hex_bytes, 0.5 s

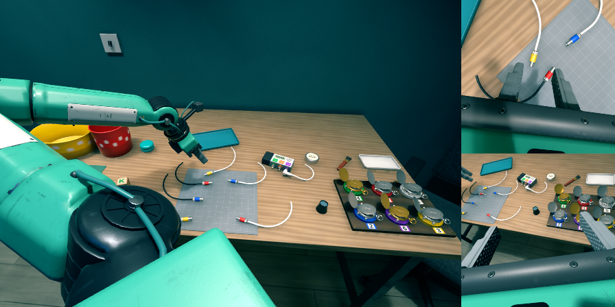R 416 247 175, -27 48 83, 96 3 29, 110. L -100 468 574, 38 89 26, 52 3 -85, 40. Camera 581, 0 63 78, 100 0 0

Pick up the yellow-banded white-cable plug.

7FF7FF7FC7FF80080000076D7E8A5674C7578C3A37
